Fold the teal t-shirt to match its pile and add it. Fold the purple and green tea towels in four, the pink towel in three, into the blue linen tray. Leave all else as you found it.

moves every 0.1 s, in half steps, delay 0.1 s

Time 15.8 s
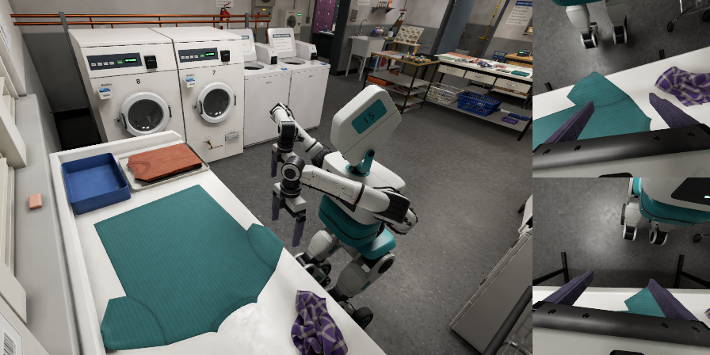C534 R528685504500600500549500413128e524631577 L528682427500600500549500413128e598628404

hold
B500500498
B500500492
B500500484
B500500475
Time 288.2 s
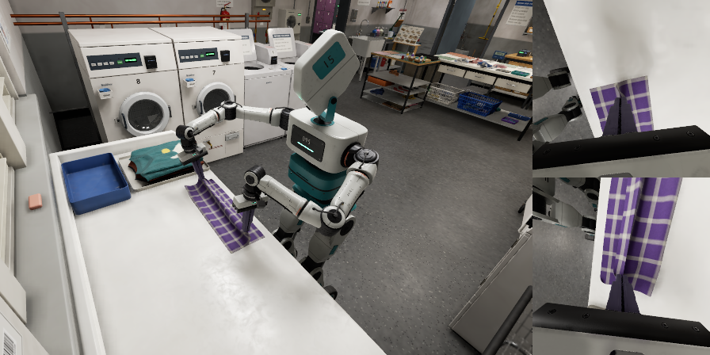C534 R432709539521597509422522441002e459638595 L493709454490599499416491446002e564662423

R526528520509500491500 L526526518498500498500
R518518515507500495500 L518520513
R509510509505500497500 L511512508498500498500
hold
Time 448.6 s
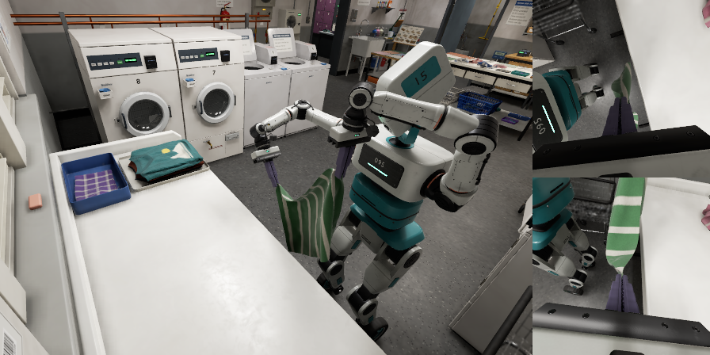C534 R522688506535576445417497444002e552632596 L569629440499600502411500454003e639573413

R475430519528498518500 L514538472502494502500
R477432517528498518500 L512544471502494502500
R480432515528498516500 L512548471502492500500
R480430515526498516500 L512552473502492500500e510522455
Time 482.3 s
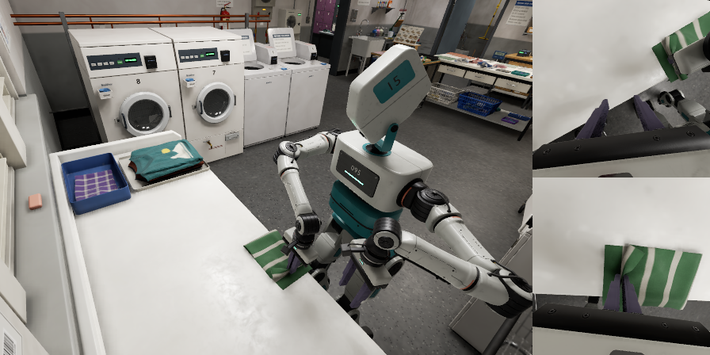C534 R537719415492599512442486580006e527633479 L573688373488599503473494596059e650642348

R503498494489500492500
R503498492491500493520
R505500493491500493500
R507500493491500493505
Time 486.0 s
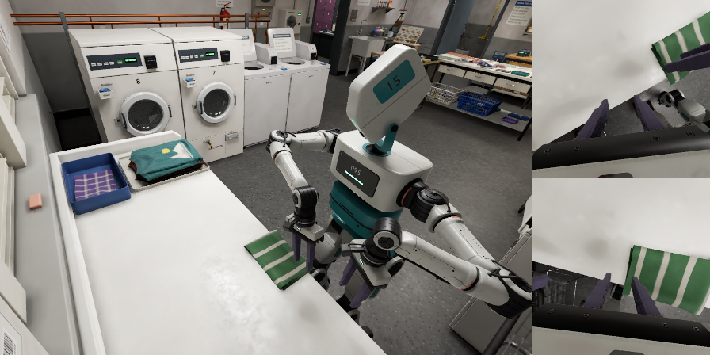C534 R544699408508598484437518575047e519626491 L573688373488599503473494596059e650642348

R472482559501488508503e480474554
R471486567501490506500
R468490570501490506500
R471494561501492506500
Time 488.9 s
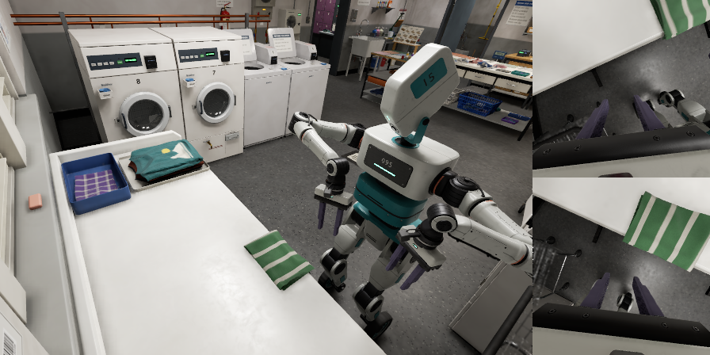C534 R572694443503599484421512560053e543620524 L616688389488599502465494594059e694642370

R470504524497488510506 L467504518493512505505
R454506538494482515500 L447508529489520509500
R445508549493476519510 L436510538486526510507
R440508550493474521500 L432512539486528512500
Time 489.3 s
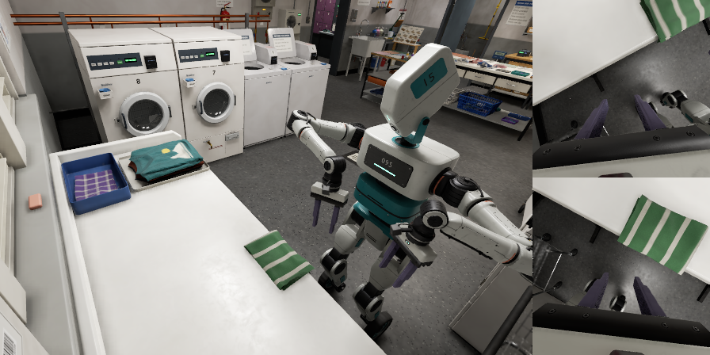C534 R566695448497598481416508553059e541620530 L609689392485599498474498596064e688642369

R441510546493474521503 L432514537486528512503
R446512543493474521500 L436516536486528512500
R448514541495474522503 L438516536484528512500
R451514536495474522500 L441516534484528512500
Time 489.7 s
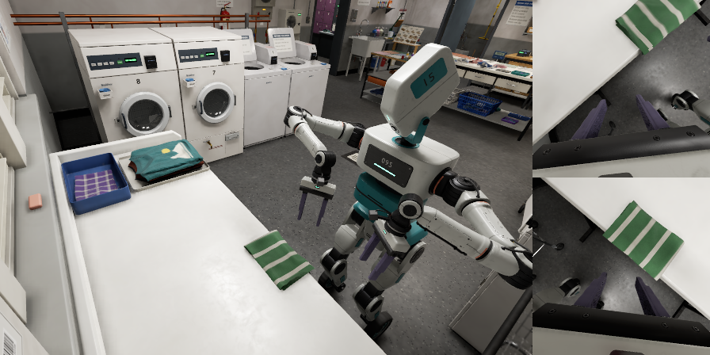C534 R553697458486596474406496535066e539622546 L595692400476597492495507600069e674644369

R454516528493474521503e502512559 L443518532486528512505
R459516521493474521500e503512551 L445520531486528512500
R466516513493474521503e504514543 L449520529486528512500
R471518506495474522500 L452520528484528512500
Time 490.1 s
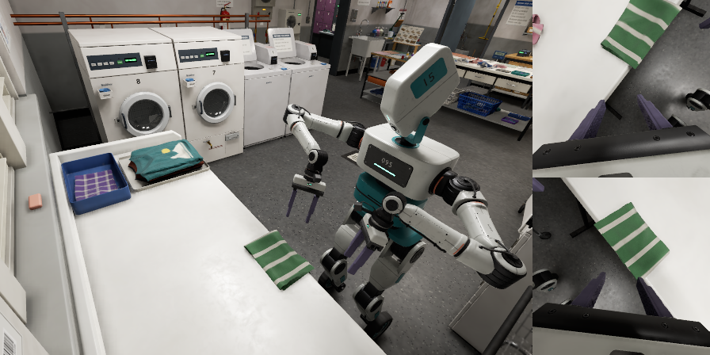C534 R543700465477591466403482516072e539625559 L582696408465593487515519597074e664647370

R474518498497474524500 L454522526482528512503e471508508
R477518495497474524500 L456522524480526511500
R479520493499476524503 L458524524480526511500
R479522493501476524500 L458528526478526511500
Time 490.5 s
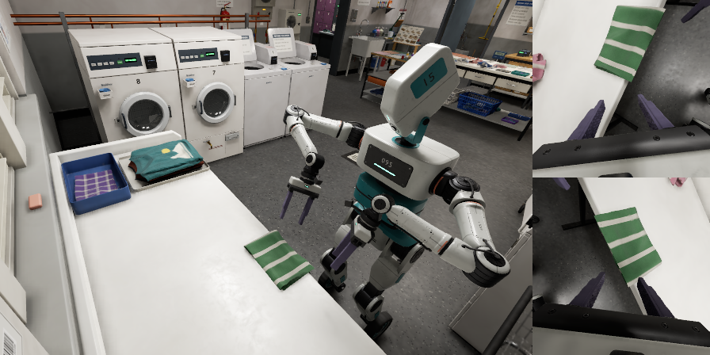C534 R537704465469585457406465498075e539629564 L572701413455588483532533589077e656649373

R481524491501476524500 L460530523478526511504
R479526491501476524500 L463530521478526511500
R481528491501476524504 L465532521477526509500
R481528491501474524500 L465534521477526509500
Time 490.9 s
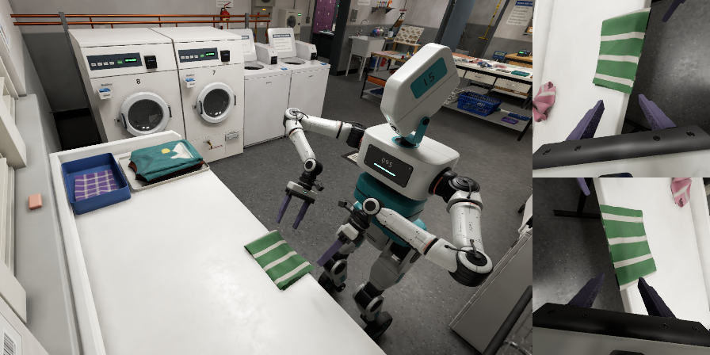C534 R533709463462579451416449481078e539633565 L563707418445581479545550574081e650653375

R483528494501474524500 L467534520478526511503
R483530494501476522500 L469536518478526511500
R483530492499476522500 L473536516479526509500
R487526494499480518500 L480532513483520508500
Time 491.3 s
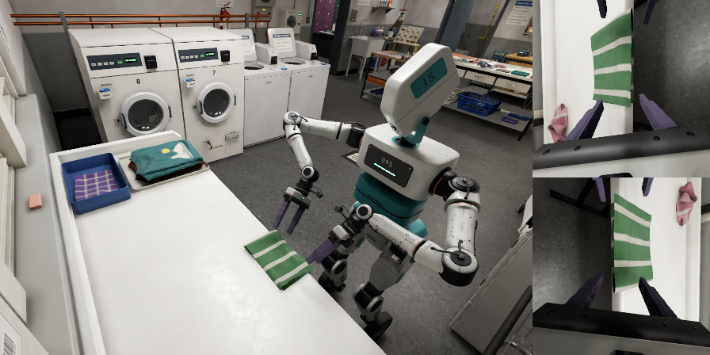C534 R529716461459572444432435466082e538638565 L556715423435572477554565554084e645658379

R492518497500486514503e503528510 L486522510489514507500e497512504
R496510497 L493510505495508503500e498502502
R498504500500498502500 L498504502
hold
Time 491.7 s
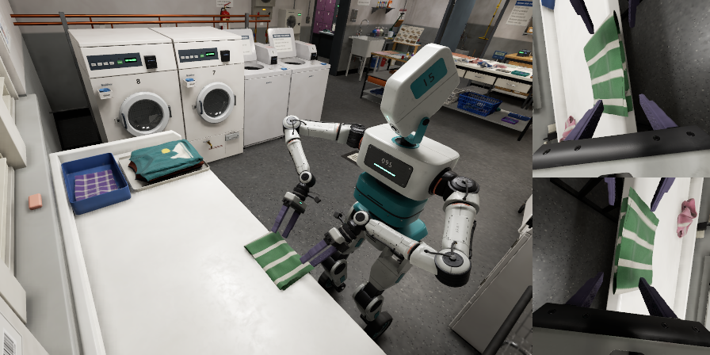C534 R527720460458568440443428459082e539643567 L553720425429567479556572541084e644660380

L502500500500500500500
hold
hold
hold
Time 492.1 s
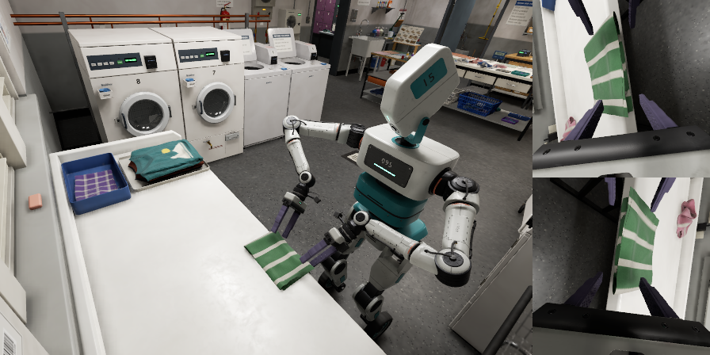C534 R527720460458568440444428459085e539643567 L553720425429567479556572541084e644660380

R498504498500500500504 L496504497500500500506
R495508495500500500513 L493510493500500500514
R491512491 L489514490
R488514488500500500506 L485516490500500500520
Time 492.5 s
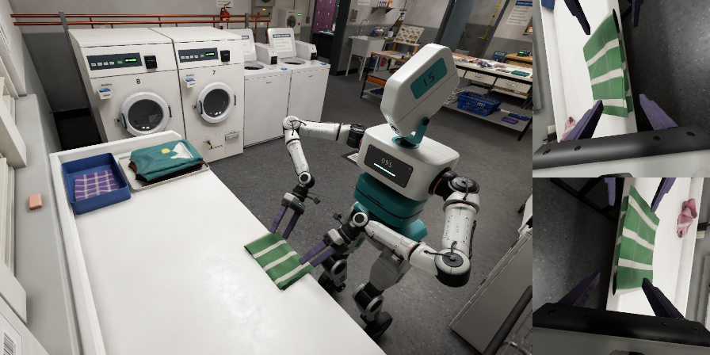C534 R526721460458567440444428459098e539643567 L552721424429567479556572541096e644661380

R484512488 L483512490
R482506487 L482506487
R480502485 L480502485
R476500485 L478498483
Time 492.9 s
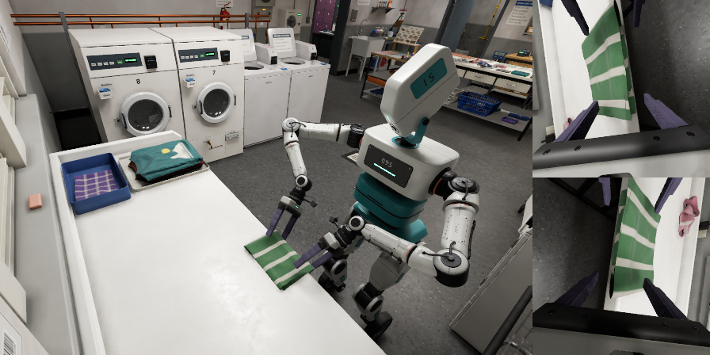C534 R522723457458568440444428459104e538644564 L548723421429567479556572541105e644662380

R478498485 L478498485
R480496485 L480496487
R487494490 L487494492
R495490495498500500497 L495490495500500500496
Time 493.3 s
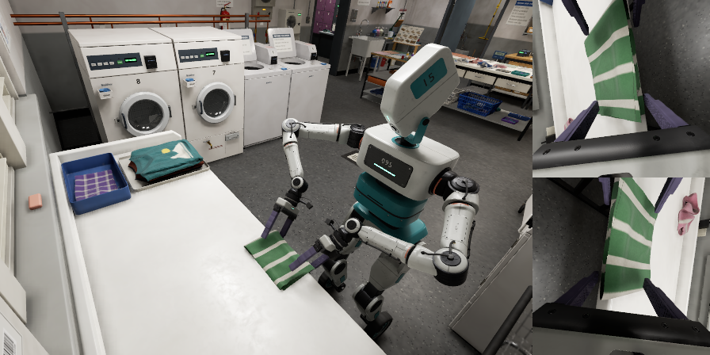C534 R518723454458568440444428459104e538644561 L543723418429567479556572541105e643661380

R498482500 L498482498
R500474502e500478502 L500474500500500500486
R502472502502500500489 L502472500
R504474503502500500461 L498464498498500502470
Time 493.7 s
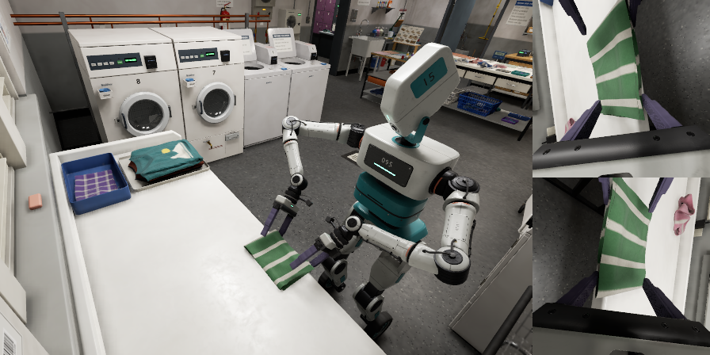C534 R518719454458568439443428459093e538641562 L544720419430568479557571541092e643659380

R506478503 L504474503
R502472500495500505468 L498470498497498508467
R504482503497500504500 L500480498497498508500
R496482497 L493482493
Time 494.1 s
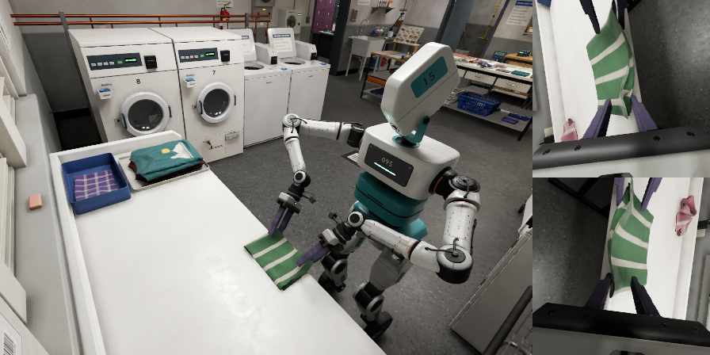C534 R521718456459569440442430458045e538639563 L547718421432571481559569542045e643657380

hold
hold
hold
hold
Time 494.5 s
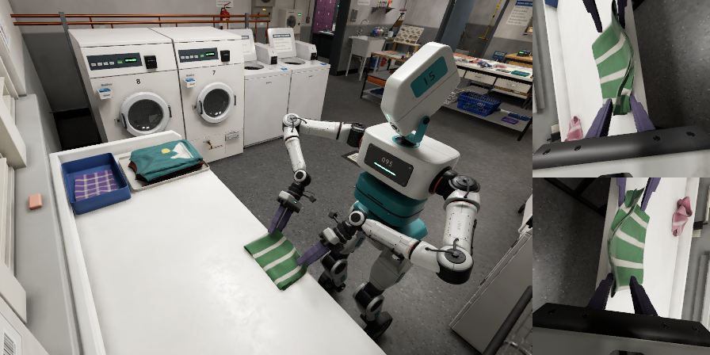C534 R520715456458567440444428459040e538639564 L546716420429567479556572541040e643657379

hold
R502500500 L504496503
R502500502 L507492505500500500497
R502498502 L507490505
R504498503500500500495 L505494505500500500494
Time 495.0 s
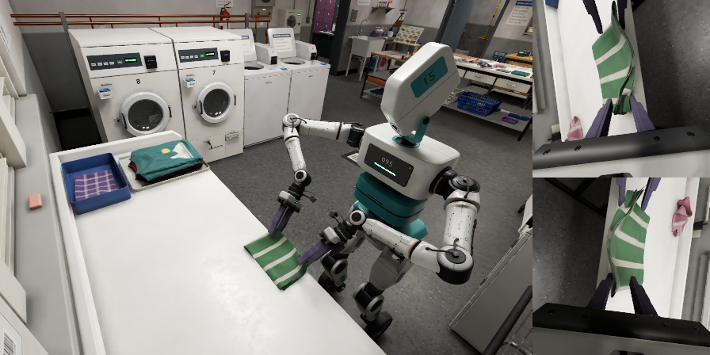C534 R521715456458567439444428459040e538639564 L547715421429567479556572541040e643657379

R504500503 L505496505
R504500503500500500483 L505498505500500500490
R504502503 L506500503
R503504505500500500484 L506504503500500500490
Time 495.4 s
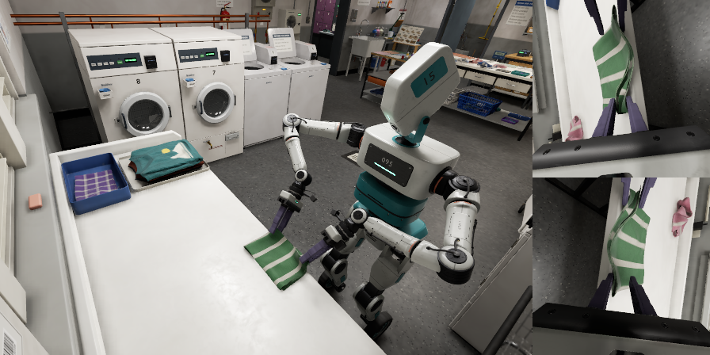C534 R522715456458567439444428459027e538639565 L548714422429567479556572541024e644657379

R505506505 L506506503500500500490
R505506505500500500494 L503508505500500500493
R505508505500500500494 L503510505500500500493
R505508505 L505512505
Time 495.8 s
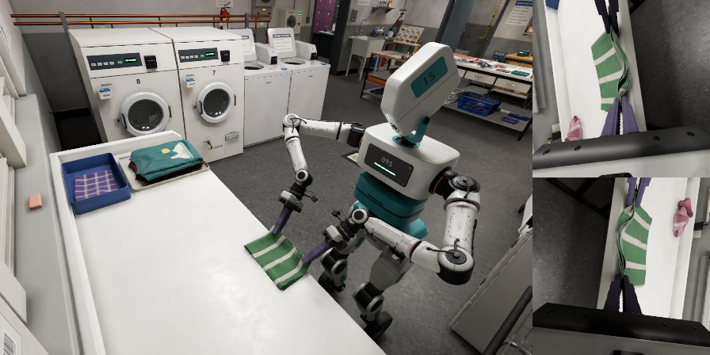C534 R523716457458567439444428459006e538640565 L549715422429567479556572541006e644657379

R504506503 L504508503
hold
L500500500500500500490
hold
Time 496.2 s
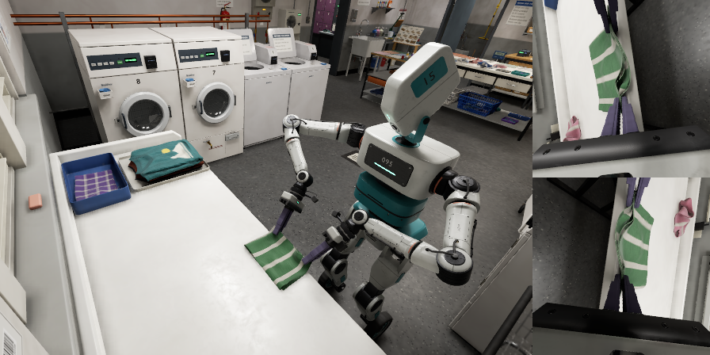C534 R523718458458567439444428459006e538641566 L550717423429567479556572541006e644658380

hold
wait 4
L498500498
hold
hold
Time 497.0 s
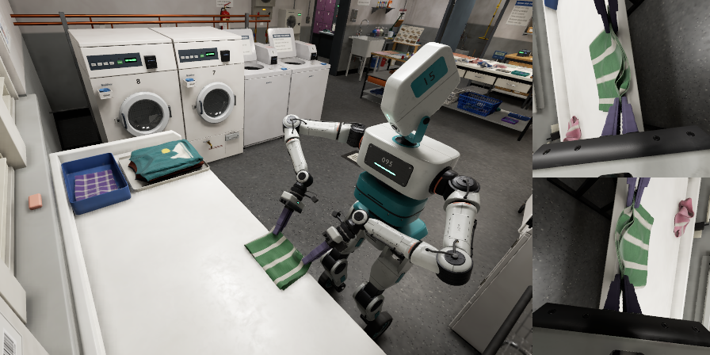C534 R523718458458567439444428459006e538641566 L550717423429567479556572541005e644659380

hold
R498488498 L496488497
R495472495 L492474497e495478495
R491456493e502470502 L491460495
R491446491e502462500 L489448490
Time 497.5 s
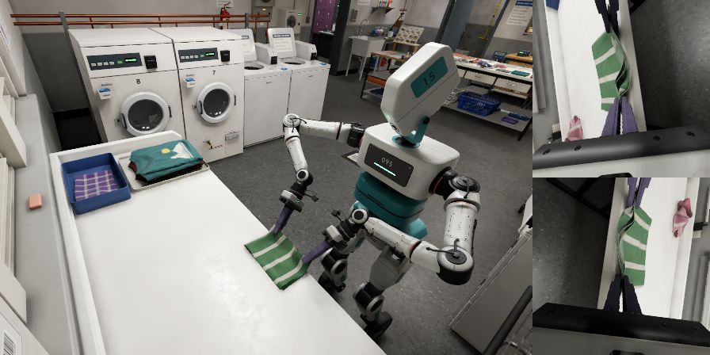C534 R523715457458567439444428459006e539640566 L549714422429567478556572541005e643656379

R491440489e503456494 L490440486
R492438487 L490440484
R492440487 L490442482
R492440487 L492442483
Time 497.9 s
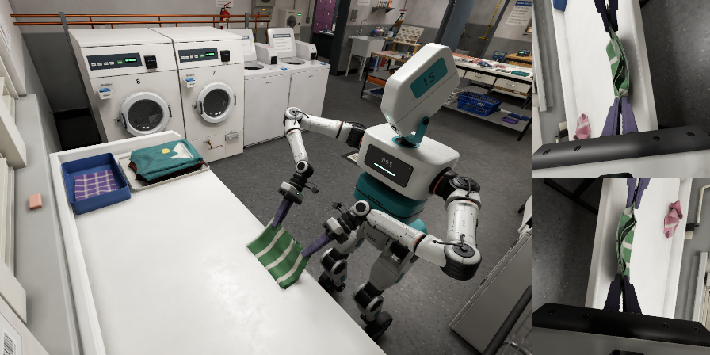C534 R521702455458567439444428459006e539631566 L547702420429567479556572541005e644649378

R494440487 L496440485
R495440489 L497440490
R497440495e510462501 L499442496
R500440498 L498440500500500498500
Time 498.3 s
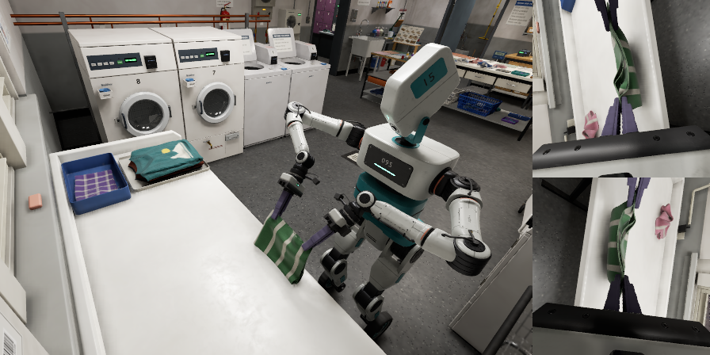C534 R520689452458567439444428459006e540624565 L546689417429567479556572541005e645642377

R502440500 L502440500
R504440503502500498500 L504440503500500498500
R505438505 L504440503
R508438503 L505440505500500498500e502464502
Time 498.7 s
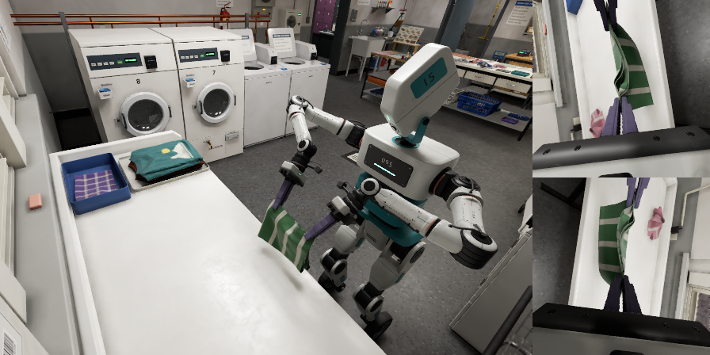C534 R520676452458568440443429459006e543617567 L546676417430568479557571541005e645636377

R507440505500500498500 L507440507e501462504
R509440507 L511440508502500498500e501464506
R511440510502502498500 L513438510
R515442510e515472508 L515440510500500498500
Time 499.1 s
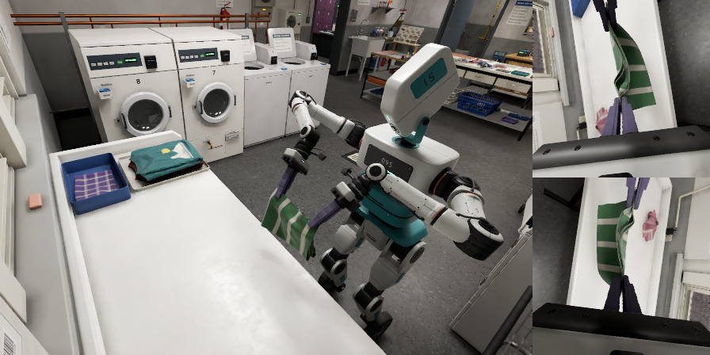C534 R522663454459569440443429458006e545612569 L547663418430569480558570542005e645628378

R513452508e513478508 L513452510500500498500
R509466507e509486507 L509466507
R503482505500500498500 L504482503
hold
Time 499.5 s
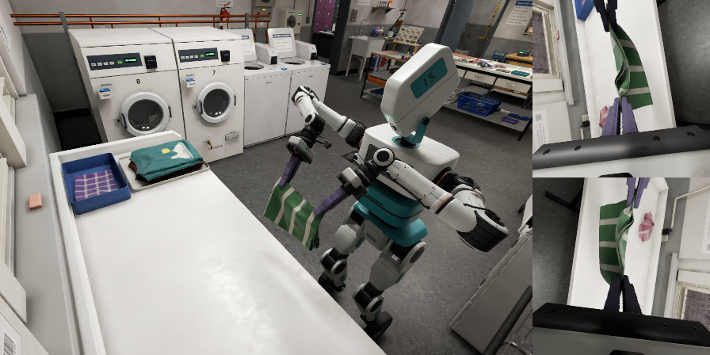C534 R525652456459569441442430458006e548607570 L550652420431570480558570542005e645622379

R500500500
hold
hold
hold
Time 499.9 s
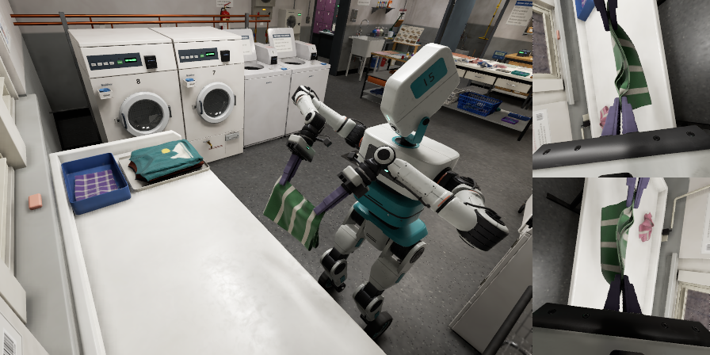C534 R525651456459570441441431458006e548607571 L550651420431570480558570542005e645622379

hold
hold
hold
hold
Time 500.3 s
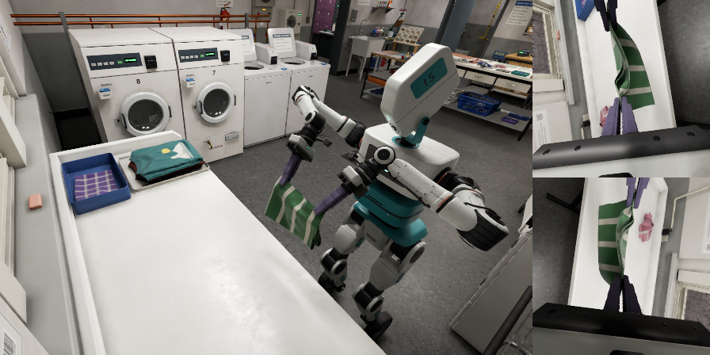C534 R525651456459570441441430458006e548607571 L550651420431570480558570542005e645622379

hold
hold
hold
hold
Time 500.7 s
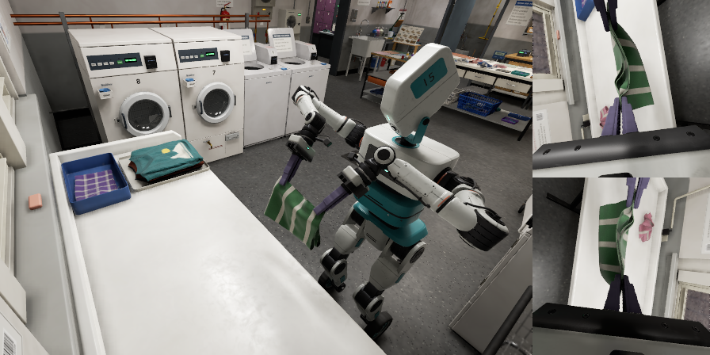C534 R525651456459570441441431458006e548607571 L550651420431570480558570542005e645622379

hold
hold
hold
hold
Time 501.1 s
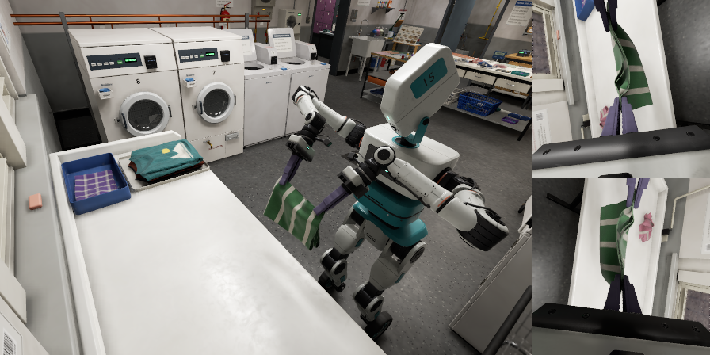C534 R525651456459570441441431458006e548607571 L550651420431570480558570542005e645622379

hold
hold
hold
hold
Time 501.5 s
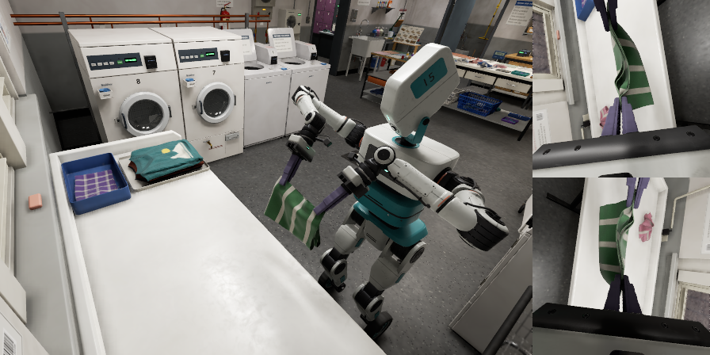C534 R525651456459570441441430458006e548607571 L550651420431570480558570542005e645622379

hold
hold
B500500498
B500500493
B500500485
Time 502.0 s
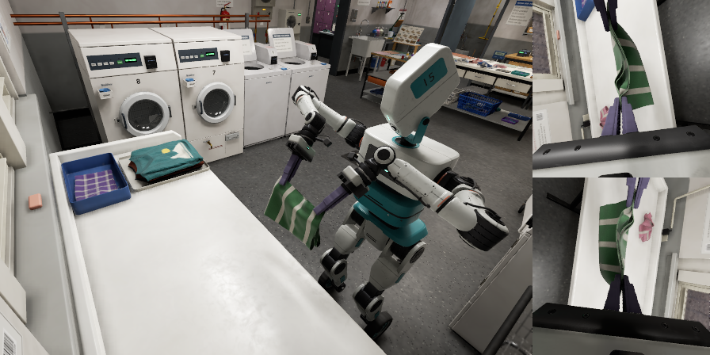C534 R525651456459570441441430458006e548607571 L550651420431570480558570542005e645622379

B500500478
L500500502 B500500471
R500500502 B500500464
L500500502 B500500457
